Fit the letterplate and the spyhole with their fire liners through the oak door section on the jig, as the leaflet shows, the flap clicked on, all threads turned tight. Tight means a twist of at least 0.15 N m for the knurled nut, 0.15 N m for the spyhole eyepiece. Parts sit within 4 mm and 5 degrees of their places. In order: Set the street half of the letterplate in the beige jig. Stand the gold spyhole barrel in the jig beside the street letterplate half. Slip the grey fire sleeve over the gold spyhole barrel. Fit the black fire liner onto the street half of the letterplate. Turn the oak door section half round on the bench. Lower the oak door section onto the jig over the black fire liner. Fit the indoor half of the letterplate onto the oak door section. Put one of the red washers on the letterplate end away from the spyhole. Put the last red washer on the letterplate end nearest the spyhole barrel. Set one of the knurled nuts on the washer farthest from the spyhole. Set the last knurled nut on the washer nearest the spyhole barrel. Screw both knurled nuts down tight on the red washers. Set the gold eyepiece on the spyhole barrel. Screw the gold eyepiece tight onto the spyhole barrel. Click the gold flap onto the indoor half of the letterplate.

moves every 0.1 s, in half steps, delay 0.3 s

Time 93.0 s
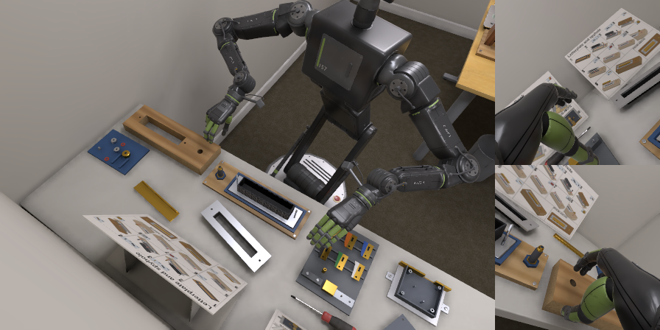C555 R478723436477594474440465428062t515508625i523585625m506585625r490540566l479539559e480684541 L563711340460586469568550554096t515512623i521394624m504394625r487393622l472396602e670694388

B524461545
B517472533
B510484519
hold
hold
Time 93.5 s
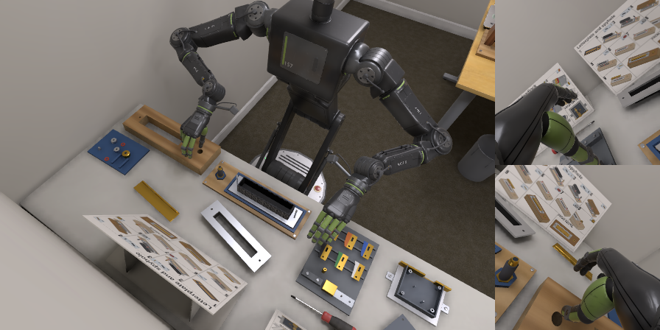C555 R459724419484594470456466417062t515508625i523585625m506585625r490540566l479539559e439684520 L562712343469587462555550567096t515512623i521394624m504394625r487393622l472396602e659693413

hold
hold
hold
hold
hold
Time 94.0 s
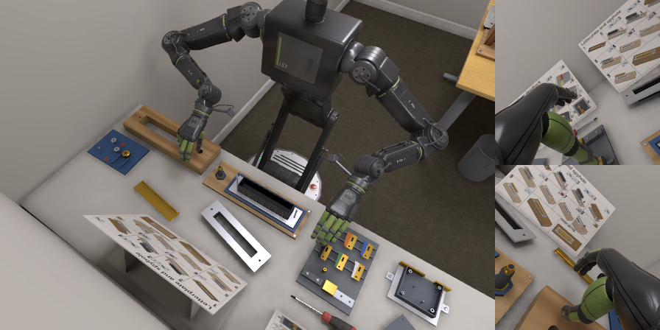C555 R460723417484594470458466416062t515508625i523585625m506585625r490540566l479539559e437684519 L564712343469587461554550568096t515512623i521394624m504394625r487393622l472396602e658693414

hold
hold
hold
R479496513510502494500t500502500i500498500m500499500
R459494526523504488500t501510499i500495500m500495499r500501499l500501499
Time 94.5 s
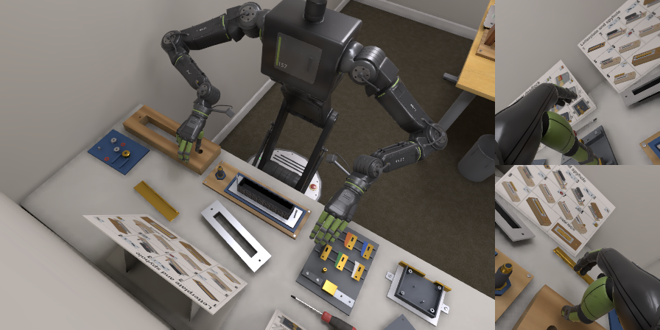C555 R458724417484594470458466416062t515508625i523585625m506585625r490540566l479539559e437684519 L563712343469587461554550568096t515512623i521394624m504394625r487393622l472396602e658694414

R447492535529506486500t500504500i500498500m500498500r500501500l501500500
R446492538532506482500t500499500i500501500r500500501
R443494539532506482500l500500501
R443496539532504482500
R443500539533504480500
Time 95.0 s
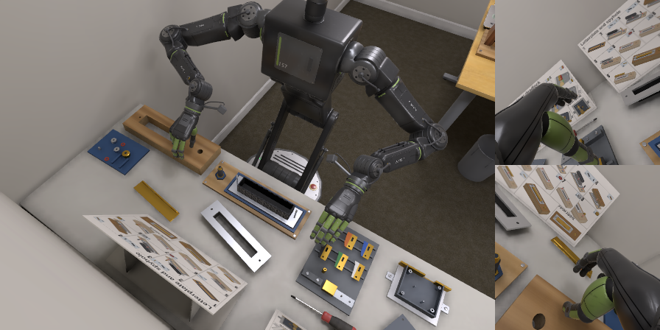C555 R450723423492599486453484413054t515514624i523582625m506582625r490541565l479539559e435677522 L563712343469587461554550568096t515512623i521394624m504394625r487393622l472396602e658694414

R443500539533506480500
R445504538531506481500
R448508537532506482500
R459514530524504486500
R472520522518502490500e499498487
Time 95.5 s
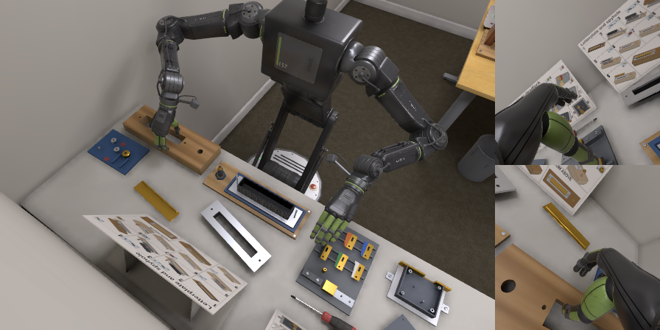C555 R435723434510598516449519416058t515510624i523583625m506583625r490540566l478539560e434671523 L563712343469587461554550568096t515512623i521394624m504394625r487393622l472396602e658694414

R486514512509502496500e499496492
hold
hold
hold
R507512495t500504500i500498500m500498500
